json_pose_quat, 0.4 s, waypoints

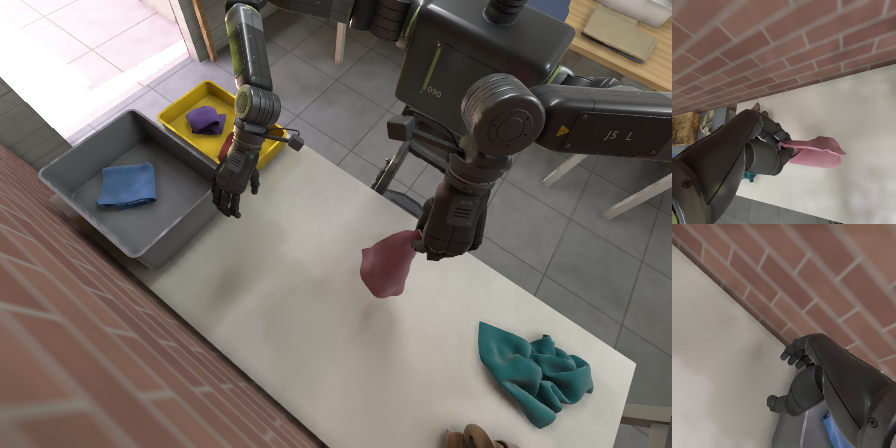R 524 -249 213, 10 2 -99, 98 16 10, 60, tips 15 9 124, 21 84 125, 4 84 125, -13 85 122, -28 86 109. L 450 121 422, -22 -12 -97, -85 -47 25, 0, tips 22 -47 121, 24 -59 127, 4 -50 123, -13 -49 122, -27 -52 109. Base. Camera 719 106 892, -38 -20 -90, -60 80 7
{"right": {"position": [0.524, -0.249, 0.213], "rotation": [0.033, 0.648, 0.760, 0.038], "gripper": 0.060, "thumb": [0.015, 0.009, 0.124], "index": [0.021, 0.084, 0.125], "middle": [0.004, 0.084, 0.125], "ring": [-0.013, 0.085, 0.122], "little": [-0.028, 0.086, 0.109]}, "left": {"position": [0.450, 0.121, 0.422], "rotation": [0.108, 0.854, -0.504, -0.064], "gripper": 0.000, "thumb": [0.022, -0.047, 0.121], "index": [0.024, -0.059, 0.127], "middle": [0.004, -0.050, 0.123], "ring": [-0.013, -0.049, 0.122], "little": [-0.027, -0.052, 0.109]}, "base": [0.000, 0.000, 0.000]}

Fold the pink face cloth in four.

{"right": {"rotation": [0.032, 0.648, 0.760, 0.039]}, "left": {"thumb": [0.019, -0.070, 0.108], "index": [0.020, -0.036, 0.117], "middle": [0.005, -0.046, 0.120], "ring": [-0.013, -0.050, 0.122]}}
